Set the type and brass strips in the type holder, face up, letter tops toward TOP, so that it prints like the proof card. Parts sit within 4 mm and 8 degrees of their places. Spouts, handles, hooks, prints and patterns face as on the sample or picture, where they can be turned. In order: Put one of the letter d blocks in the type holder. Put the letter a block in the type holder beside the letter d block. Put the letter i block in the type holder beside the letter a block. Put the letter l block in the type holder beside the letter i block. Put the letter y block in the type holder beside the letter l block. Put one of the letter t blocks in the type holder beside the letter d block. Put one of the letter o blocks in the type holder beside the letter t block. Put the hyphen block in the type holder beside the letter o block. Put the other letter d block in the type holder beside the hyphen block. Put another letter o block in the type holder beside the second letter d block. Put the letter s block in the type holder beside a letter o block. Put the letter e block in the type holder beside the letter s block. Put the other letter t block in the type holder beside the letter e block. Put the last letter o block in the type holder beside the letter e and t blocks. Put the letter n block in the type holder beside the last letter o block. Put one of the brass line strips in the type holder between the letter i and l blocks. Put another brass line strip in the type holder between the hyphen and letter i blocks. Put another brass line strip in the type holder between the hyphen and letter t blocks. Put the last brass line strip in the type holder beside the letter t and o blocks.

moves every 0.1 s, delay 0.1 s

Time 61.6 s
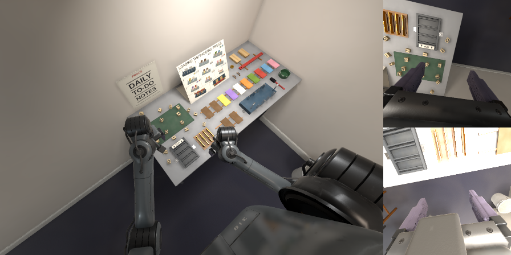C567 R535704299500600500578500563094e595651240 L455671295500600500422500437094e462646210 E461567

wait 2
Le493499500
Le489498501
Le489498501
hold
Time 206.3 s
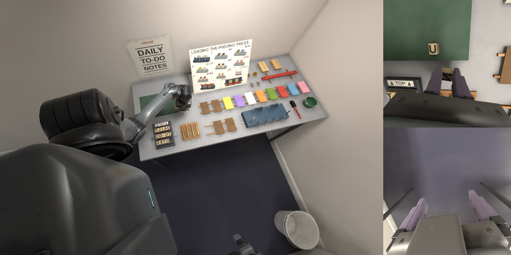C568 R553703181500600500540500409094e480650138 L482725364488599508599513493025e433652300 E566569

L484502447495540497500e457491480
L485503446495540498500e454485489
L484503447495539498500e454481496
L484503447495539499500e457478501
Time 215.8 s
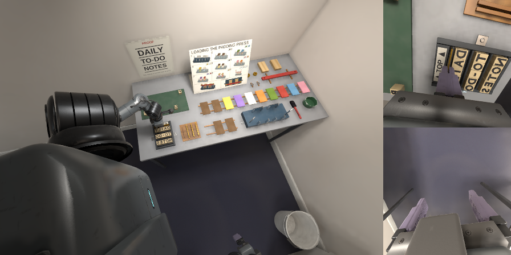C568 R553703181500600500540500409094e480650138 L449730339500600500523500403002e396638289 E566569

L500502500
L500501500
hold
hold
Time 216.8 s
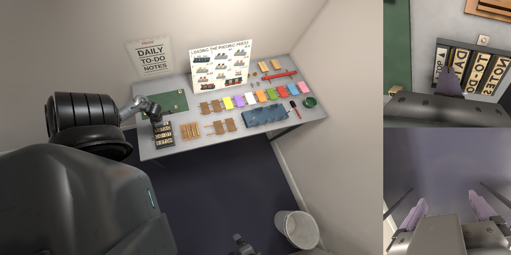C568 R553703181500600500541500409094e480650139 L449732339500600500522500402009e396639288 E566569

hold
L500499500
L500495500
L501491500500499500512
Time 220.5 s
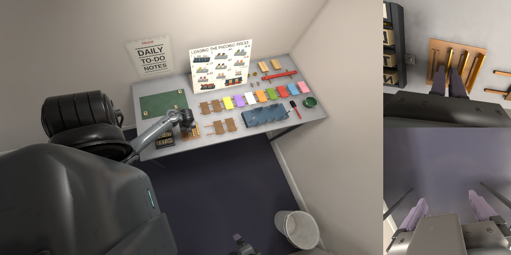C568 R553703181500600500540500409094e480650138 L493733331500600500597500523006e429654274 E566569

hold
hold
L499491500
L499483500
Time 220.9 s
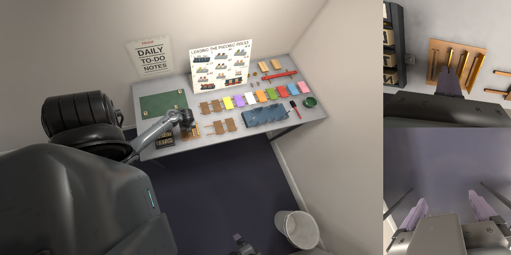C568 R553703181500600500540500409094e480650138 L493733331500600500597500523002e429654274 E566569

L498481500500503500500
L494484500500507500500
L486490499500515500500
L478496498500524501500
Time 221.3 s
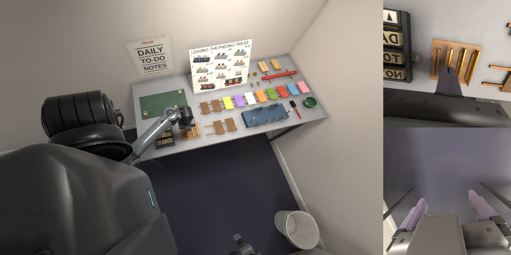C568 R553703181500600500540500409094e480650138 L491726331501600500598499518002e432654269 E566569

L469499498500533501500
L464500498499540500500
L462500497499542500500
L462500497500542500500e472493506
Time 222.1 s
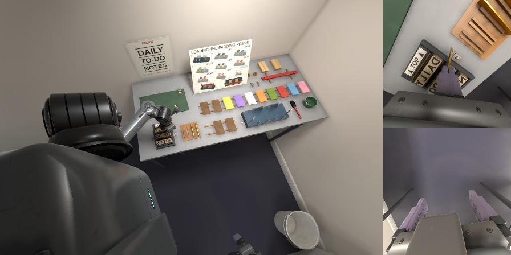C568 R553703181500600500541500409094e480650138 L462725329500600500558500418002e410648272 E566569

L481501498500523500500e473484510
L488500499500514500500
L495500500500506500500
hold
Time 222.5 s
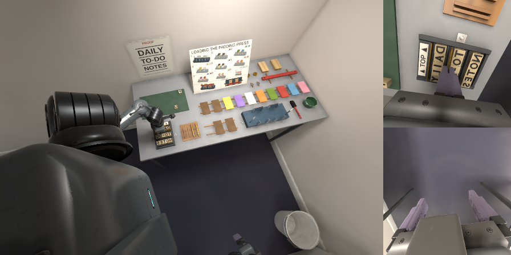C568 R553703181500600500541500409094e480650138 L452725328500600500524500403002e397640277 E566569

hold
L500504500
L499508501
L499509501
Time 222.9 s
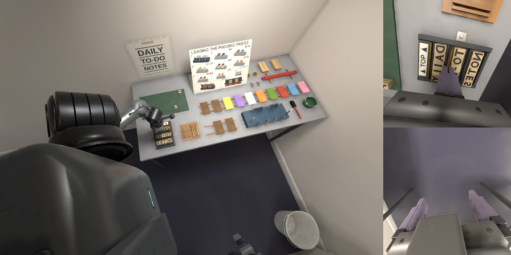C568 R553703181500600500540500409094e480650138 L452726328500600500523500403002e397640277 E566569

L500509500e495496506
L501508499e493495509
L500506500e494496509
L500504500e495496508
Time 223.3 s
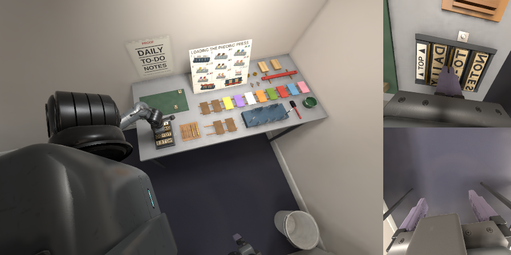C568 R553703181500600500541500409094e480650138 L452730328500600500523500403002e395639280 E566569

L500502500e495496507
Le497498504
hold
hold
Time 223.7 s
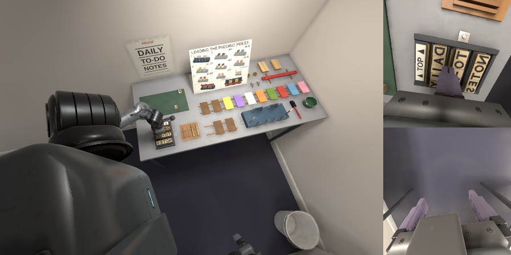C568 R553703181500600500540500409094e480650138 L452731328500600500523500403002e393637283 E566569

L500500500500500500510
hold
hold
hold
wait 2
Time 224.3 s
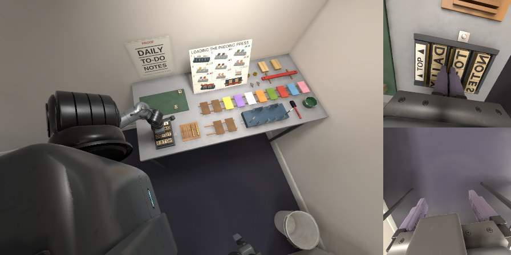C568 R553703181500600500541500409094e480650138 L452731328500600500523500403012e393637283 E566569

L500499500
L500495500
L501492501500499500512
L505493501500496500500
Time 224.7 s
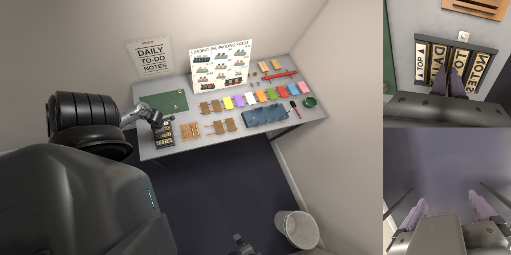C568 R553703181500600500540500409094e480650138 L452730328500600500523500403012e393637283 E566569

L511497501500491500500
L520499501500481500500e522516490
L530500502500472500500e535523486
L539500503500466500500e545526484
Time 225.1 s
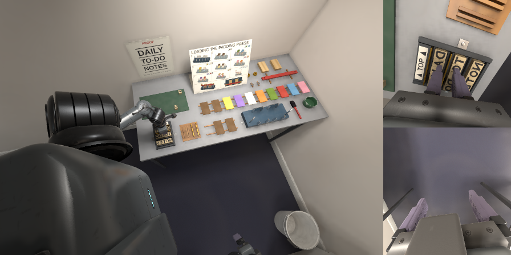C568 R553703181500600500540500409094e480650138 L456729328500600500538500408024e398641281 E566569

L543500505500461500500e550524482
L544500504500459500500e548519484
L543500503500460501500e540514489
L543501504500460501500e532509496
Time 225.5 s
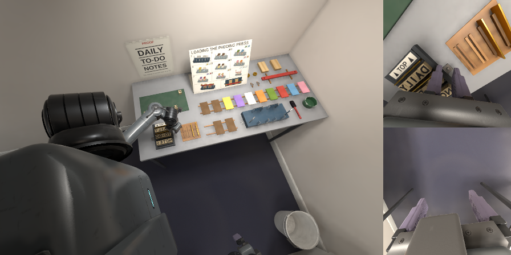C568 R553703181500600500541500409094e480650138 L475729330500600500582499443024e419651273 E566569

L543501505501460500500e525506503
L539501505501464500500
L533501503501469500500
L523501502500478500500
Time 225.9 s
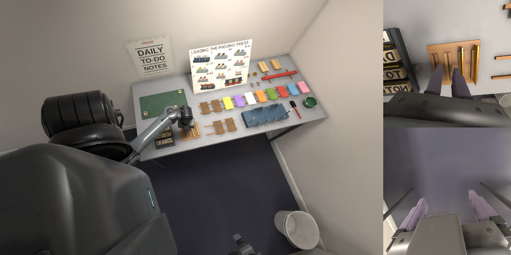C568 R553703181500600500540500409094e480650138 L493729332500600500600500499024e432655273 E566569

L513500502500487500500
L506500501
L502500500501499500500
L500500500
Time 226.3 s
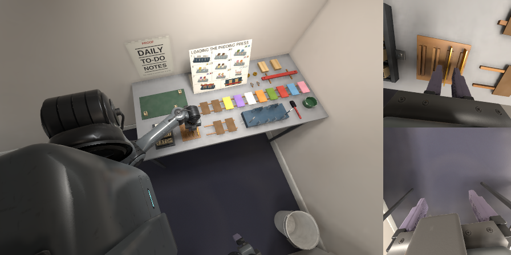C568 R553703181500600500541500409094e480650138 L500729332500600500597501523024e436655275 E566569

L499500500500500500500
hold
L500501500500500500492
L500504500
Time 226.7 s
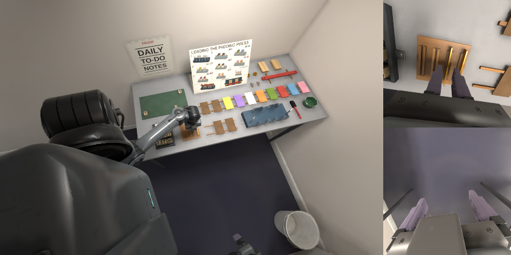C568 R553703181500600500540500409094e480650138 L500729332500600500597500523024e436655276 E566569

L500507500499500499500
L500507499
L501506499
L500505500
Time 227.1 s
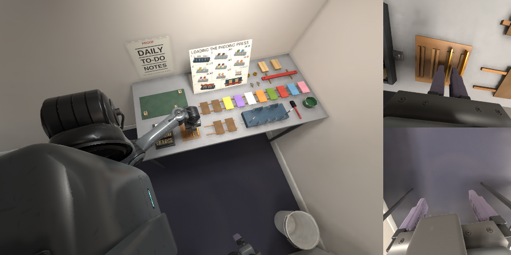C568 R553703181500600500540500409094e480650138 L500732332500600499597500523016e436655276 E566569

hold
L500501500
L500501500500500500484
L500500500
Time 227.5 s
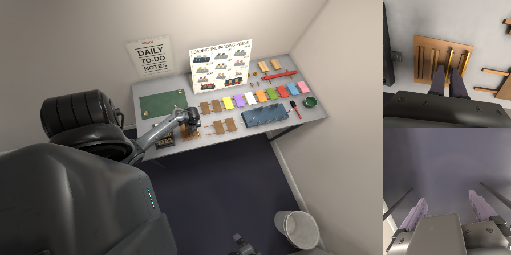C568 R553703181500600500540500409094e480650138 L500733332500600499597500523016e435655277 E566569

hold
hold
hold
hold
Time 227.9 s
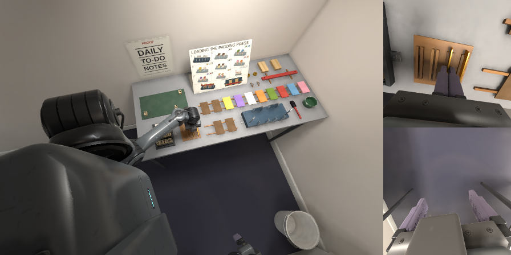C568 R553703181500600500540500409094e480650138 L500733332500600499597500523003e435655277 E566569

hold
hold
L500491500
L499483500500501500500
L497481499500503500500
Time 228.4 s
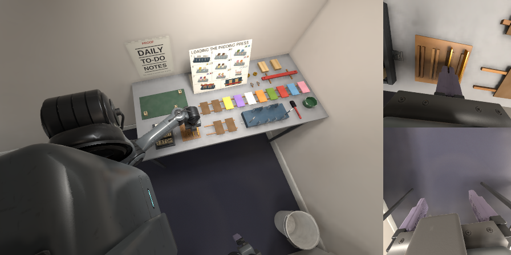C568 R553703181500600500540500409094e480650138 L500730332501600499597500523002e436655276 E566569

L493483498500507500500
L485490495500515500500
L475497492500524501500
L465500488500533501500
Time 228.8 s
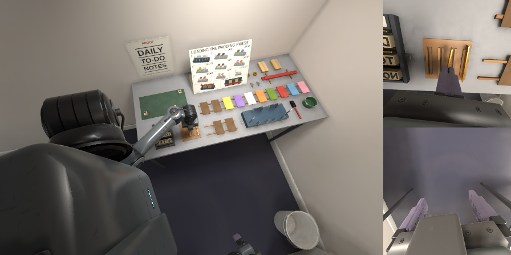C568 R553703181500600500540500409094e480650138 L495725331500600499600500506002e436655271 E566569

L459500487500539500500
L457500486500542500500e473492487
L457500486500543500500
L457501486500543500500
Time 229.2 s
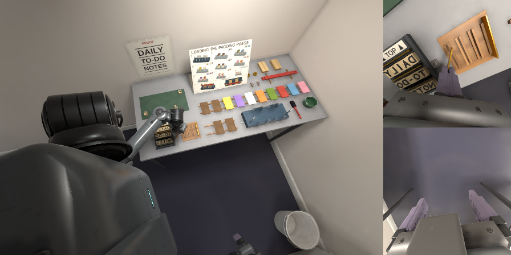C568 R553703181500600500541500409094e480650138 L478725325500600500585500448002e425652265 E566569

L457502487499541500500e446479514
L461502487499537500500e448474516
L468502488499532500500e453473516
L477501492500523500500e467479512
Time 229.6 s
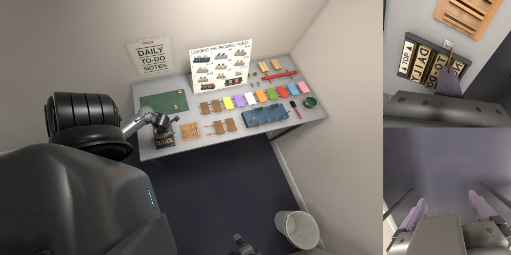C568 R553703181500600500541500409094e480650138 L460725319499600500540500409002e402643270 E566569

L486500496500514500500e481486507
L494500498500507500500e492494503
Le497498501
L500500500
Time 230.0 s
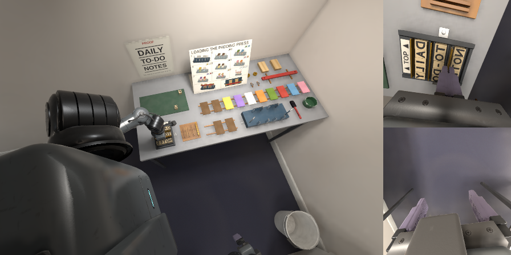C568 R553703181500600500540500409094e480650138 L454725317499600500522500402002e392636274 E566569

hold
hold
L500504500500499499500
L500508500
L499510500
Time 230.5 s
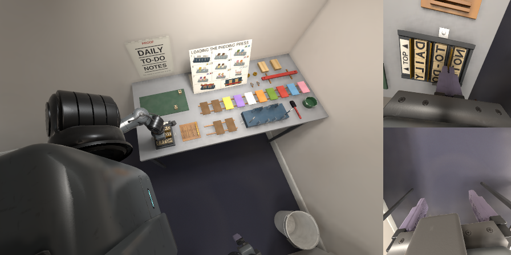C568 R553703181500600500541500409094e480650138 L454727317500600500523500403002e392636274 E566569

L500509500e497498509
L500507500e496497513
L500506500e497497512
L500504500e499498507
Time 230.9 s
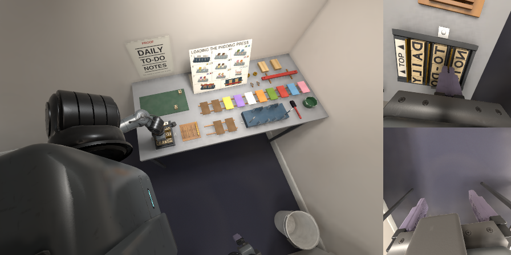C568 R553703181500600500540500409094e480650138 L454730317500600500523500403002e390635278 E566569

L501502500
L500501500
hold
L500500500
hold
